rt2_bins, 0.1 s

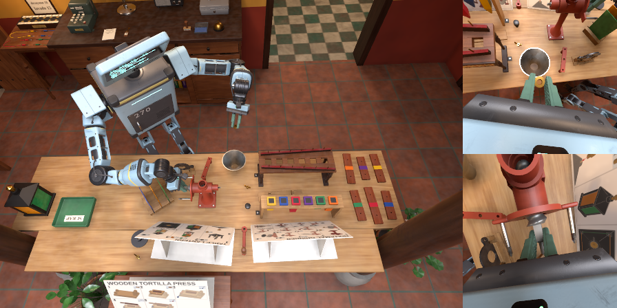R 542 -85 168, 25 22 -94, 80 -59 7, 14. L 454 314 292, 34 -46 -82, -81 -59 0, 19. Base. Camera 1187 -167 1454, -44 26 -86, 58 81 -5

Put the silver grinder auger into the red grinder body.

0 129 129 128 128 128 128 254 128 128 128 128 128 128 254 128 128 128
